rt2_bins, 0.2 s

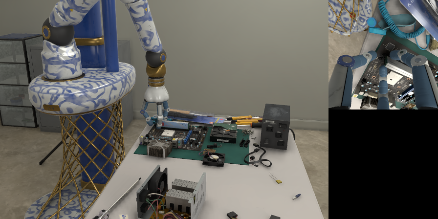R 43 356 24, 1 0 -100, 4 100 0, 31, tips 0 -24 147, 21 12 146, -20 12 147. Camera 1198 653 497, -92 -21 -33, -22 98 -1

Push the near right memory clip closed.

0 128 130 128 128 128 128 222 128 131 128 126 127 127 130 126 127
